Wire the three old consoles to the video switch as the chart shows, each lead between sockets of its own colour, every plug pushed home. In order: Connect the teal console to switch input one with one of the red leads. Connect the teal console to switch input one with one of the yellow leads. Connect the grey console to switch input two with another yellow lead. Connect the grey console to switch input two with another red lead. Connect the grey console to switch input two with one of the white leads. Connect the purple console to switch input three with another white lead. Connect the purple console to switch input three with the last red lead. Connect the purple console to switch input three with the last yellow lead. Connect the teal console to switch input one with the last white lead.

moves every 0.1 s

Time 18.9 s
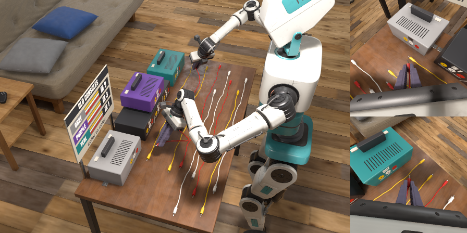C544 R528808678480586546592500538010e600723685 L481808533455586477455500589011e530751475

R499495501500495500500 L512495542500518500500
R498496502500496500500 L511497542501518500500
R497498502500496500500e501495500 L510498542501518500500
R496501502500495500500 L508500543500519500500
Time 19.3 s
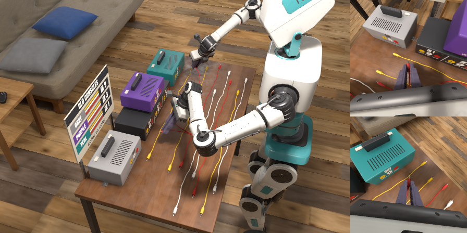C544 R527806678477586545589500545010e601722686 L486806552450586491482500598011e527751482

R494504502500493500500 L506504543500519500500
R492508504500489500500 L502508540500518500500
R490512504500485500500 L499512535501516500500
R489513504500483500500 L496513526501514500500
